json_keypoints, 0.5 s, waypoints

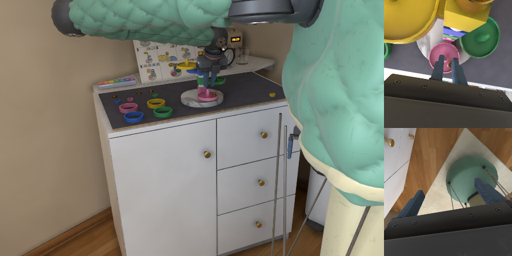R 441 -82 656, -14 10 -98, -56 -83 0, 110. L 685 241 900, 33 7 -94, 22 -98 0, 18. Camera -634 472 1329, 90 -11 -42, -13 -99 -3
{"right": {"points": [458.5, -93.2, 774.6, 477.6, -27.7, 656.4, 404.9, -135.4, 656.4]}, "left": {"points": [644.8, 232.4, 1012.4, 688.9, 222.9, 899.6, 680.5, 259.8, 899.6]}}

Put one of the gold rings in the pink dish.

{"left": {"points": [646.0, 234.3, 1009.5, 692.1, 223.4, 896.7, 678.7, 269.1, 896.9]}}
